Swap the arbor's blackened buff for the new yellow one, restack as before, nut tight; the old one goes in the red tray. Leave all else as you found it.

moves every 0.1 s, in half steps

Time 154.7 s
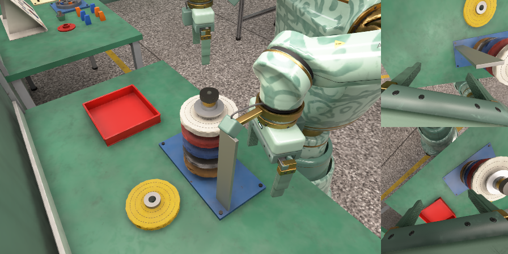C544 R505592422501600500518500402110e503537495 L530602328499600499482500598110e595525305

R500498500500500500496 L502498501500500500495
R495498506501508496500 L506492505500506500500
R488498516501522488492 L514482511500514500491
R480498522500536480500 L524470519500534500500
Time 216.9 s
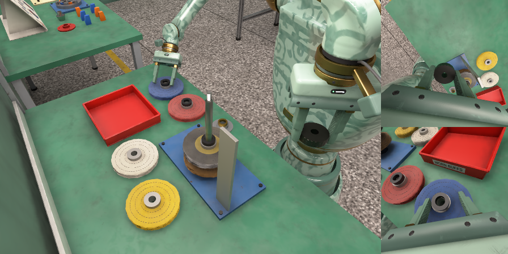C544 R466657481476567430405500532066e529571533 L547583328500600500401500517045e604525284

R512444504503494500500
R520432490500488500500
R526432464498482499500
R532442436500478500500
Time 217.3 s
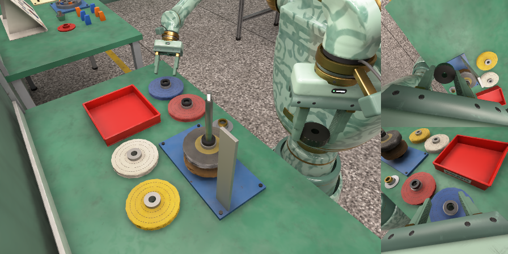C544 R470645478482567428403500524066e535565536 L548583328500600500401500517045e604525284

R534456418500478500500
R537464407498478499500
R538472403497476500500
R536478402499476502500
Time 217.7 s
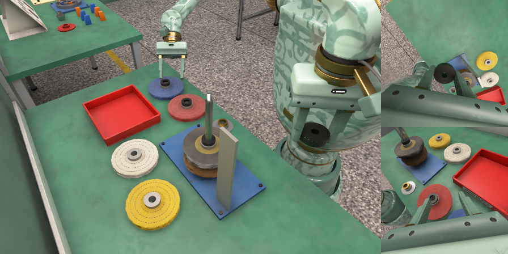C544 R479636456497567426400500504066e533566535 L548583328500600500401500517045e604525284

R535484400500478500500
R535486400498478499500
R535488400498478499500
R535492400500478500500
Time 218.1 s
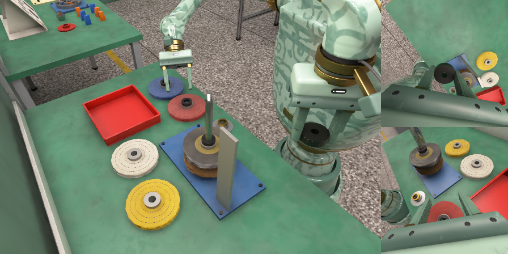C544 R487634433510567427401500487066e524572530 L548583328500600500401500517045e604525284

R535494400499478502500e440526453
R535494400499478502500e438526443
R534496402500478500500
R536500402500478500500
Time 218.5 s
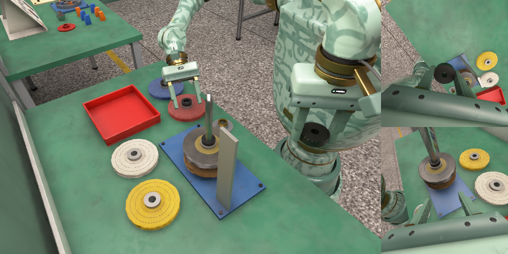C544 R495633411523567430405500470066e510579517 L548583328500600500401500517045e604525284

R536500402500478500500
R538504403500478500500
R540512407499478502500
R542518411497480500500e461522411
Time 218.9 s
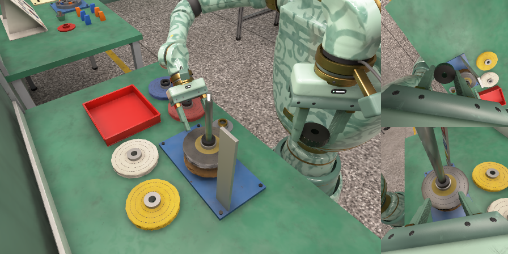C544 R503635390534567435411500453066e498586498 L548583328500600500401500517045e604525284

R539520421498488499500e472520422
R534522440500496500500
R522516466
R510506485
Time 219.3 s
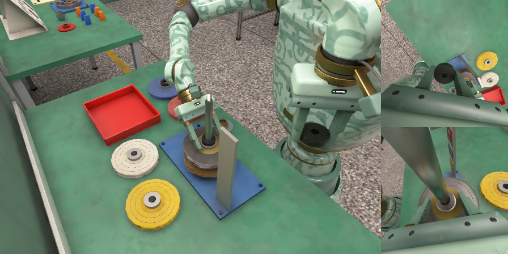C544 R509639378537567436413500450066e494590485 L548583328500600500401500517045e604525284

R504504495
hold
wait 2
R498502503
R498502503502502501460
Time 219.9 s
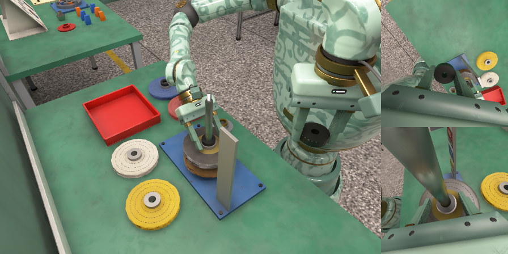C544 R510639378537567436413500450066e494590484 L548583328500600500401500517045e604525284

R498500503500502500460
R498500503500500500460
R502502504500500500490
R502498504500500500490
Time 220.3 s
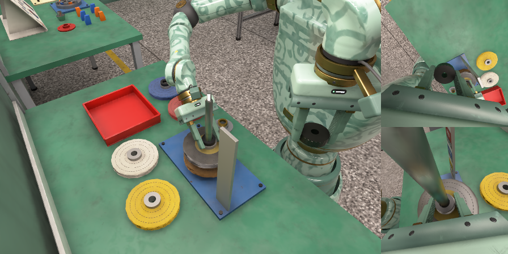C544 R509639377537567435413500451045e494590484 L547583328500600500401500517045e604525284

R502482504500500500490
R502458504
R500424503
R500400503
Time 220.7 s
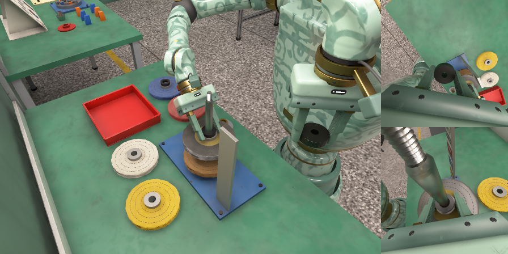C544 R509627377536567436413500451045e493586485 L547583328500600500401500517045e604525284

R499388504
R500386503500500500500
R500386503
R499386502
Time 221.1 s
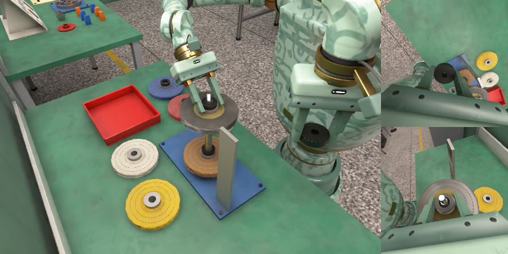C544 R510603378536568436413500451045e491574485 L548583328500600500401500517045e604525284

R498388503
R493390505e497442498
R482408514500506500500
R471436523500510500500
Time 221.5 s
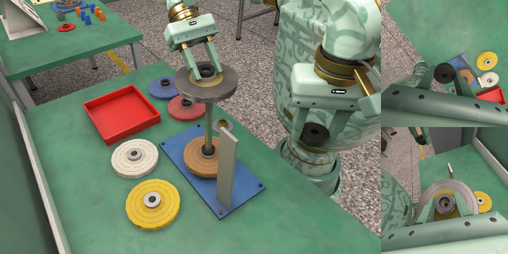C544 R507581380535568435412500453045e490562485 L548583328500600500401500517045e604525284

R450464542500512500500
R430490557500514500500
R424518565500514500500
R425542563500514500500
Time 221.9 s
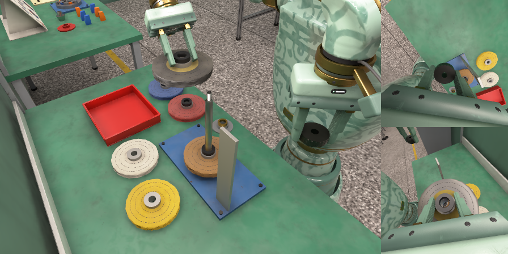C544 R492582392528567432407500462045e494562496 L547583328500600500401500517045e604525284

R428556560500516500500
R432562558500516500500
R434568555502516501500
R435570553502516501500
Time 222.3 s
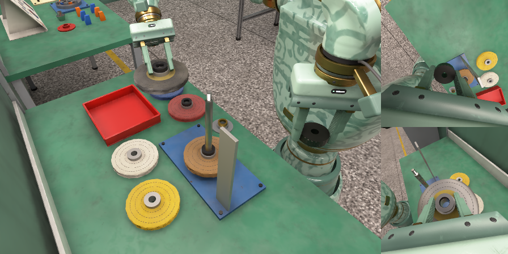C544 R478594403520567429404500472045e499568506 L547583328500600500401500517045e604525284

R435572553500516500500
R437572555500514500500
R438572553502514501500
R435570553502516501500
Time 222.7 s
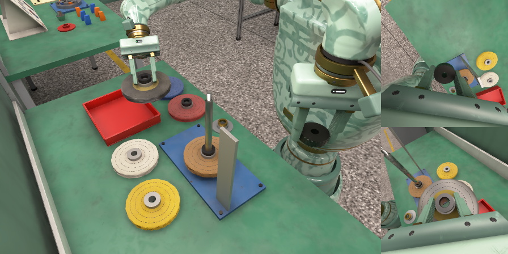C544 R463610415512567427401500483045e503573510 L547583328500600500401500517045e604525284

R435570553500516500500
R435570553500516500500
R435568551502516501500
R434568552502516501500
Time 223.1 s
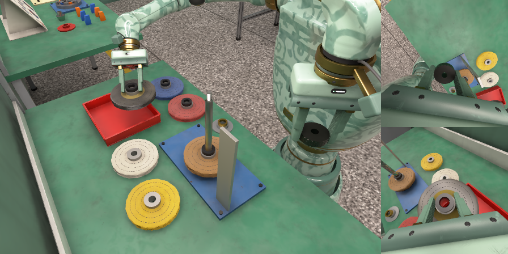C544 R446628428502567426400500497045e504579510 L547583328500600500401500517045e604525284

R432568554500516500500
R435566551500516500500
R444556545502514501500
R454544535502512501500
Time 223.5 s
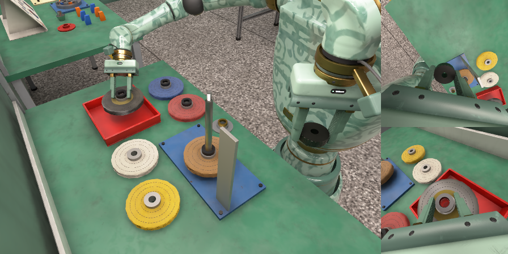C544 R432642439494567426400500508045e502585504 L547583328500600500401500517045e604525284

R474528520
R491514505
hold
R501498498
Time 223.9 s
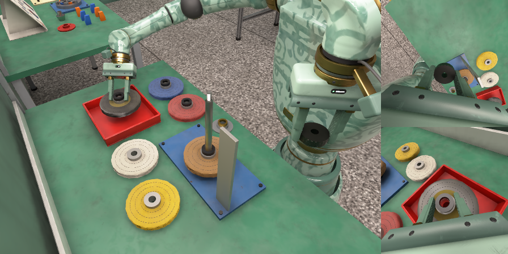C544 R430645440493567427400500510045e500588500 L547583328500600500401500517045e604525284

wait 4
R502496501
hold
hold
hold
R503516500
R503538500
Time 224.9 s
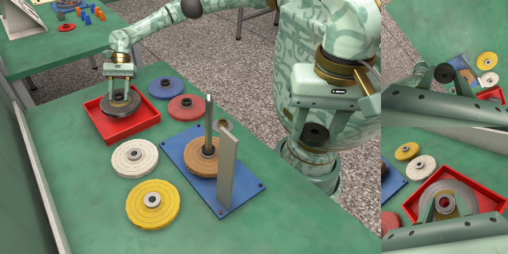C544 R430645440492567426400500510045e500588500 L547583328500600500401500517045e604525284

R500554500
R500558500
R500540500
R502518501
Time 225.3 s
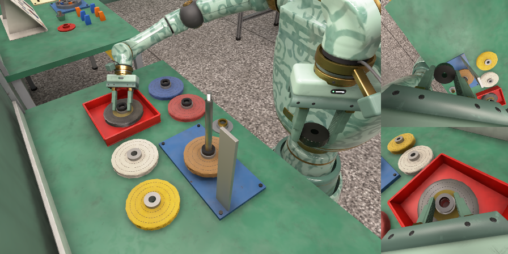C544 R430658440492567426400500510045e500594494 L547583328500600500401500517045e604525284

hold
R502506501
R502506501
hold
R502506501500500500515
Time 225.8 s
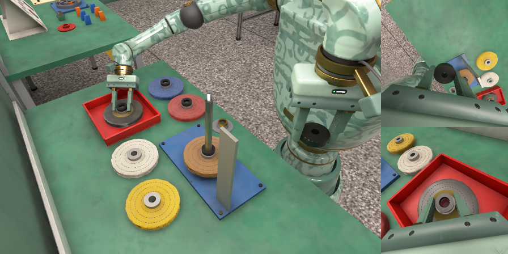C544 R430658440492567426401500510045e500594494 L548583328500600500401500517045e604525284

hold
R502502501
R503496502503500500500
R502488504
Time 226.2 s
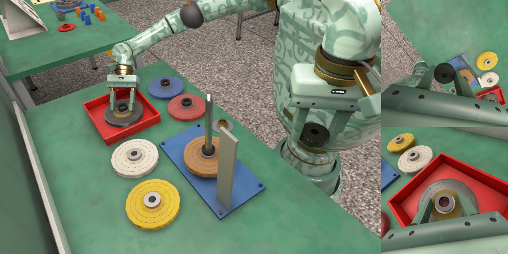C544 R430657440493567426401500510060e500594495 L547583328500600500401500517045e604525284

R501480506
R502478507
hold
hold
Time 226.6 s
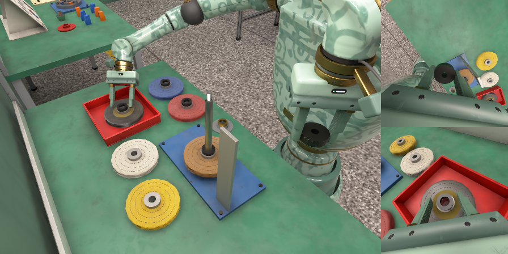C544 R430654441492567427401500510060e500592497 L548583328500600500401500517045e604525284

R501498498
R500498500500500500460
R502498501500500500460
R502498501500500500460e498494503
R500500500500500500490e499492502
